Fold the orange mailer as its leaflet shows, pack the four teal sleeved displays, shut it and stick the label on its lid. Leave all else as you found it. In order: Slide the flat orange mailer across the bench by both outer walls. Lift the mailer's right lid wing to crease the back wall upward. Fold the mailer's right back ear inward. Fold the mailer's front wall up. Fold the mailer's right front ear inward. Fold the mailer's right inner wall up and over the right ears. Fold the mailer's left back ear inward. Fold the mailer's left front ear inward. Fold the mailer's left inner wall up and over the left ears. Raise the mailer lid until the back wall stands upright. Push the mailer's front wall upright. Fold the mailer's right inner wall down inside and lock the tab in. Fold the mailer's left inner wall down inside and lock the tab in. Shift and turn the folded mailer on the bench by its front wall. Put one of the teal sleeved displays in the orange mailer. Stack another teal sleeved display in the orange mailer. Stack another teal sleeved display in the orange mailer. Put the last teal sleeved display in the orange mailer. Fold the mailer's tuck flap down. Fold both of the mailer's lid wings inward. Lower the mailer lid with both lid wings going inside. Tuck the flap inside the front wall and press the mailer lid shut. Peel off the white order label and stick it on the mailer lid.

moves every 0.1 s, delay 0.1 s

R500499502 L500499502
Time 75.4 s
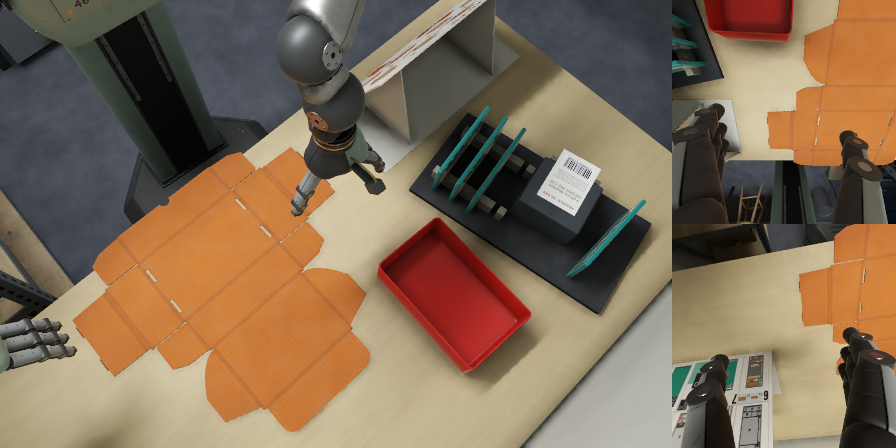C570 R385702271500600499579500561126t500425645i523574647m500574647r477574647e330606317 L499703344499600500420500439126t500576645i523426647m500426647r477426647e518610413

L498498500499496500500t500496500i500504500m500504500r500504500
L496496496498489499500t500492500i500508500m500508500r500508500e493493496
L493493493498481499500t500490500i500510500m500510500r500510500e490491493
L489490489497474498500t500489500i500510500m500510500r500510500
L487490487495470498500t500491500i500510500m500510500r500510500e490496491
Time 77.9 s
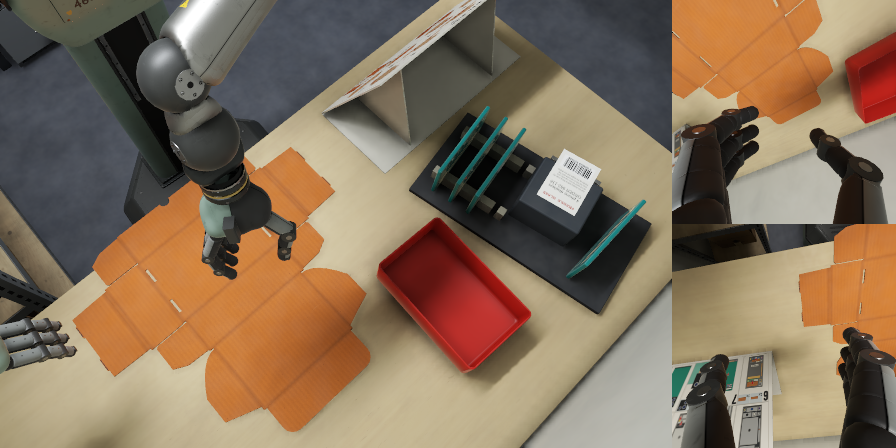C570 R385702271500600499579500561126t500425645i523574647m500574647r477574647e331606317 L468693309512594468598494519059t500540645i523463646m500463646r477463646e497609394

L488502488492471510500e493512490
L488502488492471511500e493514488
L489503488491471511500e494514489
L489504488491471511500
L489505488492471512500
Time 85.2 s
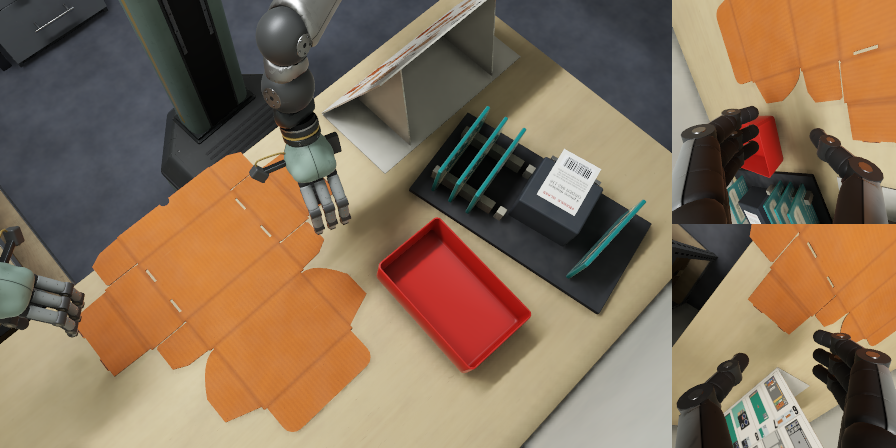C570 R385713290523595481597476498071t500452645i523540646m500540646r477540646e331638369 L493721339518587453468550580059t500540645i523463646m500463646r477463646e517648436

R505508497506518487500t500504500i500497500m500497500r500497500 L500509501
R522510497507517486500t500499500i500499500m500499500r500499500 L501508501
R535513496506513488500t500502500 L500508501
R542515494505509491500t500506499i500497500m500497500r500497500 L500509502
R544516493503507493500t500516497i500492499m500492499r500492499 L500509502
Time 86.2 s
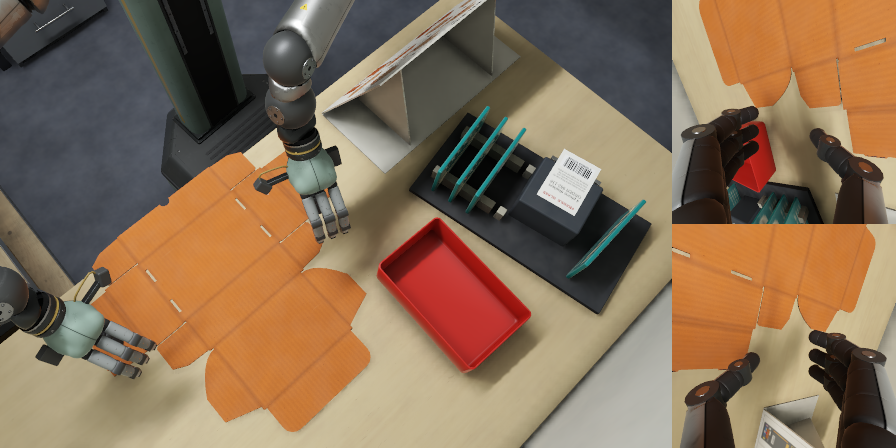C570 R420730278544587478577451459058t500461645i523537646m500537646r477537646e347675354 L493731338518587453468550580059t500540645i523463646m500463646r477463646e517655435

R511507495498501500500
R504502499
L499499501
hold
hold
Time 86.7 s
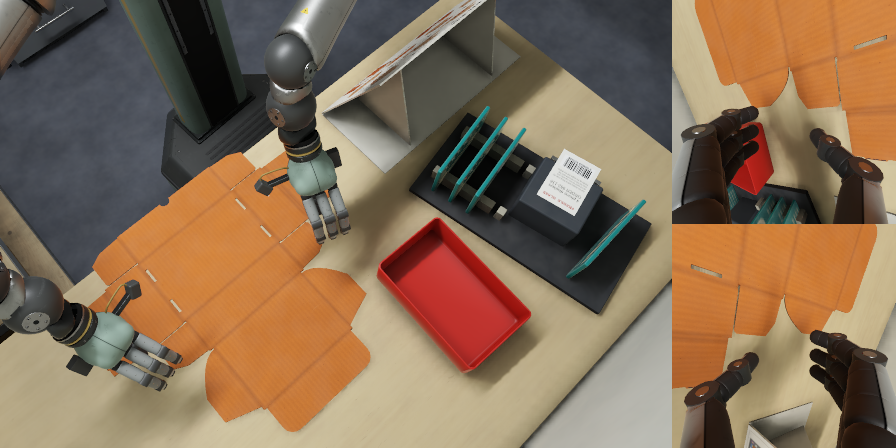C570 R423732276544587477576450459059t500461645i523538646m500538646r477538646e350677353 L493732339518587453468550580059t500540645i523463646m500463646r477463646e517655435

hold
R499498502
R499497503
hold
hold
R500500502 L500501502
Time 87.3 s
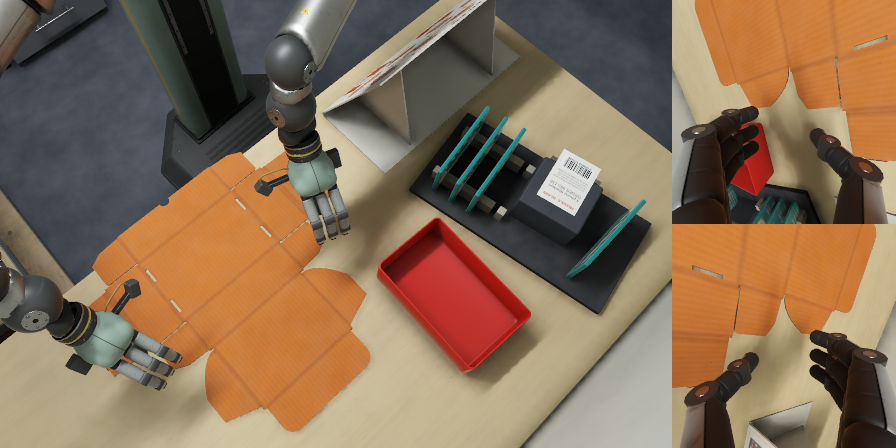C570 R423732277544587477576450459059t500461645i523538646m500538646r477538646e349677353 L493732339518587453468550580059t500540645i523463646m500463646r477463646e517655435

R500510501 L499511502
R500521501 L499523502
R500527501 L499531502
R500525500 L499531503e496515497
R500517501e504509500 L499521503e495510497
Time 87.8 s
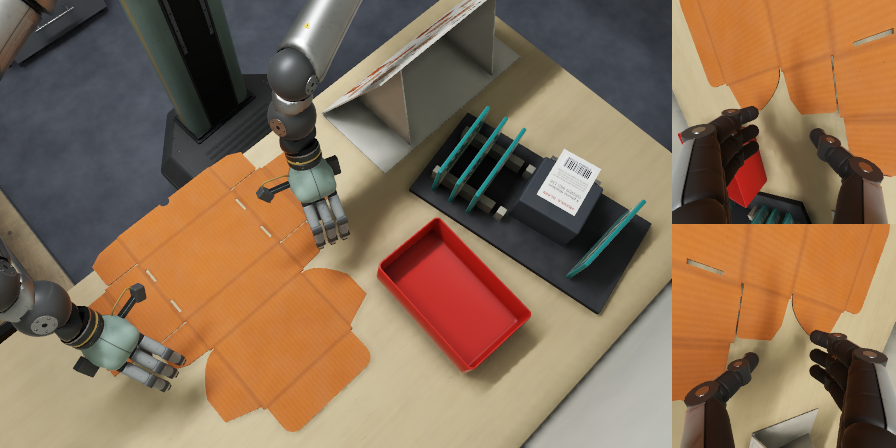C570 R423741276544587477576450459059t500461645i523538646m500538646r477538646e350680353 L493743339518587454468550580059t500540645i523463646m500463646r477463646e517662434

R500508502e503504500 L500510502
R500503501 L500506502500500500500
R500504502 L501507501
Rt500499500 L501506500t500504501
Lt500505501
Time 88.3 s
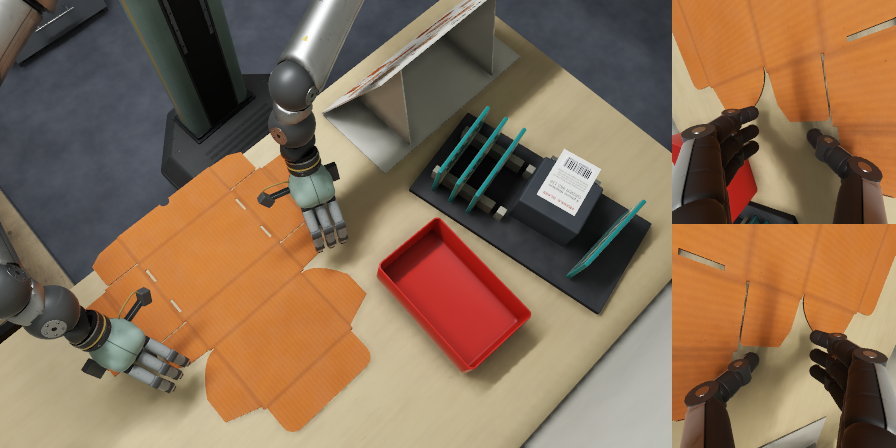C570 R423745277544587476576450459058t500462645i523538646m500538646r477538646e350681354 L492747340518587454468549581055t500535644i523463646m500463646r477463646e516663434

Lt500507501
Rt500497500
Rt500497501 Lt500508502
R500501503t500496501 L498504500t500509502
R500501506 L496503501t500510502
R499501510t500495501 L492503502
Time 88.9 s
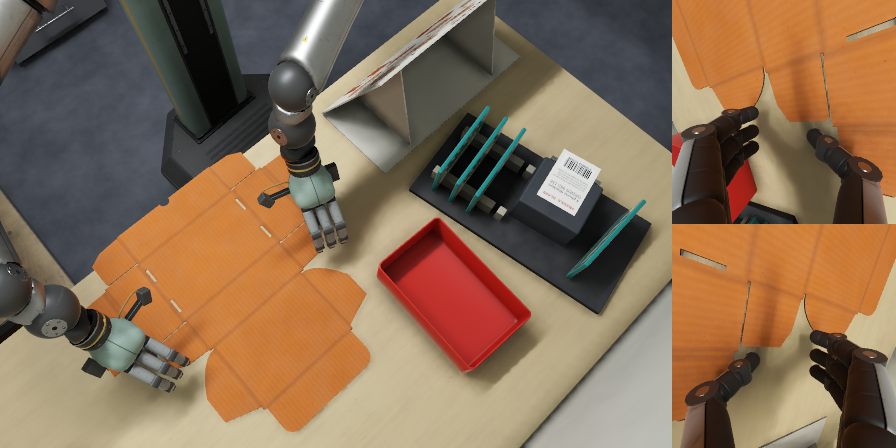C570 R423745277544587476577450459057t500463645i523538646m500538646r477538646e349681354 L492747340518587454468549581055t500536644i523463646m500463646r477463646e516663434

R496501514500501500500 L487502504t500511502
R489501520t500494501 L483501512t500512502
R482501525500501499500 L481501520499501500500t500513501
R479500528500501499500t500493501 L480502524t500513501
R481500529500501500500t500492501 L481502526500501500500t500513501
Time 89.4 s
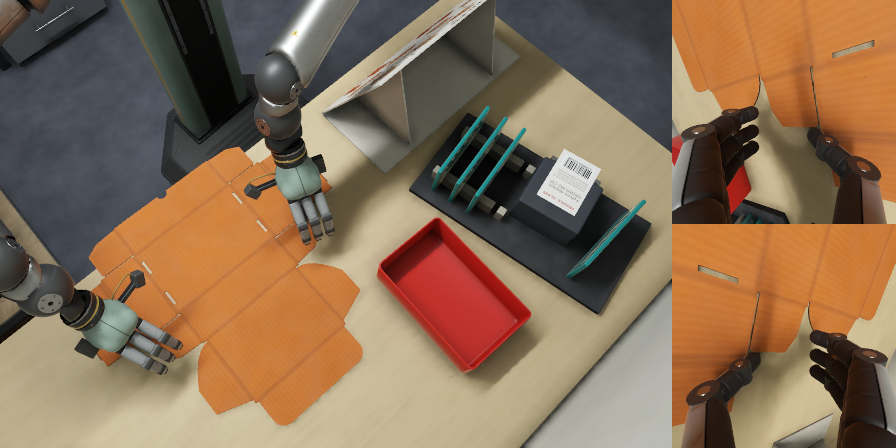C570 R416745288544586475576450458057t500463645i523538646m500538646r477538646e337667360 L483746347518586453469550581056t500537645i523463646m500463646r477463646e517663435

R487500529t500492501 L488502528500501500500t500514500e509499505
R494501531501501500500 L496503529500501500500t500513500
R502501532t500493500 L505503530500501500500t500513500
R508501532t500493500 L509503529
R509502527 L510503524t500513500
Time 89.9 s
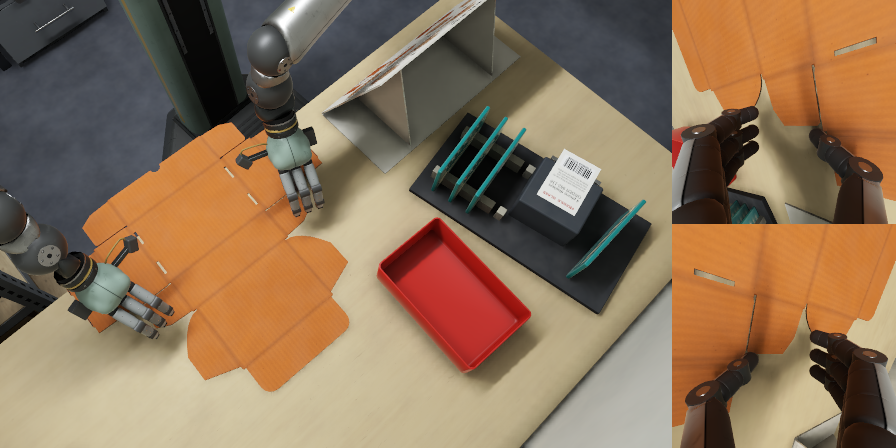C570 R416745303543587475576450457060t500459645i523538646m500538646r477538646e334647364 L483746361517586452470550581059t500539645i523463646m500463646r477463646e526662440

R507502520 L508504519
R503502512 L505504511
Rt500495500
hold
Rt500496500 Lt500512500
